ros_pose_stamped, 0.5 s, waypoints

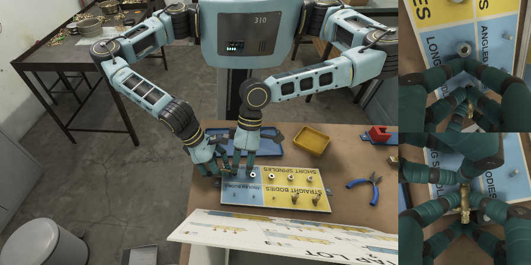R 505 -70 26, 14 51 -85, 98 -17 6, 5, tips 18 -10 130, 19 11 131, -19 3 129, -19 -6 129. L 503 -10 39, 38 -7 -92, 91 -14 39, 0, tips 19 5 131, 19 -8 130, -19 -4 130, -19 10 130. Base. Camera 845 -66 567, -67 -11 -74, -10 99 -6
right_pose: {position: {x: 0.5051, y: -0.0697, z: 0.0263}, orientation: {x: -0.731, y: -0.624, z: -0.229, w: 0.153}}
right_gripper: {position: 0.0046}
right_thumb: {thumb_x: 0.0184, thumb_y: -0.0103, thumb_z: 0.1302}
right_index: {index_x: 0.0186, index_y: 0.0105, index_z: 0.1307}
right_middle: {middle_x: -0.0186, middle_y: 0.0034, middle_z: 0.1291}
right_ring: {ring_x: -0.0186, ring_y: -0.0062, ring_z: 0.1291}
left_pose: {position: {x: 0.5026, y: -0.0102, z: 0.0394}, orientation: {x: 0.744, y: 0.639, z: 0.126, w: 0.153}}
left_gripper: {position: 0.0000}
left_thumb: {thumb_x: 0.0188, thumb_y: 0.0054, thumb_z: 0.1306}
left_index: {index_x: 0.0186, index_y: -0.0077, index_z: 0.1304}
left_middle: {middle_x: -0.0186, middle_y: -0.0040, middle_z: 0.1300}
left_ring: {ring_x: -0.0186, ring_y: 0.0097, ring_z: 0.1297}
base: {forward: 0.0000, left: 0.0000, turn_left: 0.000}

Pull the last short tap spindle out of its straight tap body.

right_pose: {position: {x: 0.5052, y: -0.0693, z: 0.0228}, orientation: {x: -0.731, y: -0.624, z: -0.228, w: 0.154}}
right_gripper: {position: 0.0000}
right_thumb: {thumb_x: 0.0185, thumb_y: 0.0109, thumb_z: 0.1191}
right_index: {index_x: 0.0186, index_y: -0.0263, index_z: 0.1038}
right_middle: {middle_x: -0.0186, middle_y: -0.0264, middle_z: 0.1065}
right_ring: {ring_x: -0.0186, ring_y: 0.0233, ring_z: 0.1076}
left_pose: {position: {x: 0.5026, y: -0.0098, z: 0.0225}, orientation: {x: 0.746, y: 0.638, z: 0.125, w: 0.145}}
left_thumb: {thumb_x: 0.0188, thumb_y: 0.0034, thumb_z: 0.1298}
left_index: {index_x: 0.0186, index_y: -0.0043, index_z: 0.1288}
left_middle: {middle_x: -0.0186, middle_y: -0.0010, middle_z: 0.1290}
left_ring: {ring_x: -0.0186, ring_y: 0.0041, ring_z: 0.1285}
base: {forward: -0.0001, left: -0.0001, turn_left: 0.000}
